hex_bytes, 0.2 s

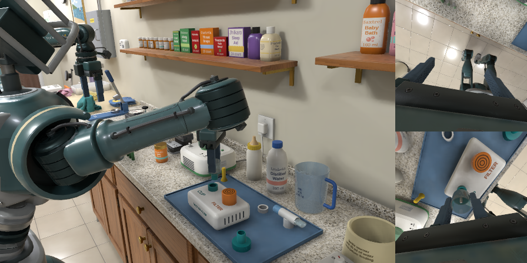R 24 404 879, -1 100 -1, -31 -1 -95, 38. L -379 230 1133, 0 100 0, 65 0 -76, 110. Base. Camera 547, -2 32 95, 100 6 0

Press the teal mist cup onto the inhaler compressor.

7CE7FC897800800800C0A800800800800800800000800800800
